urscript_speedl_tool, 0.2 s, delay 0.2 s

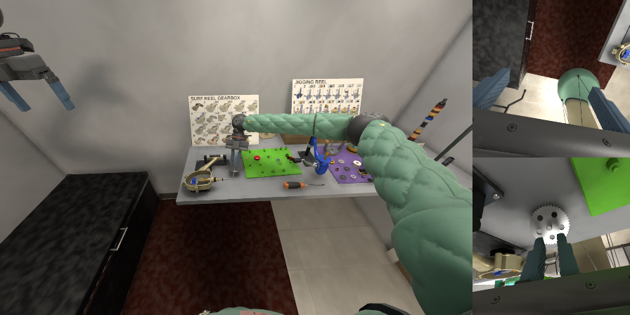R -7 565 595, -14 79 -60, 98 3 -20, 17. L -533 191 438, 0 100 0, 100 0 7, 110. Base. Head -4 41. Camera 1424, 0 66 75, 100 0 0

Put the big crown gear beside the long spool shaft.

speedl(in_tool([0.024, 0.000, 0.032, 0.00, 0.00, 0.00]), a=5) # right
rq_move(215) # right
speedl(in_tool([0.000, 0.000, 0.000, 0.00, 0.00, 0.00]), a=5) # left
rq_move(0) # left
set_base([0.000, 0.000, 0.00])
set_head([0.00, 0.00])
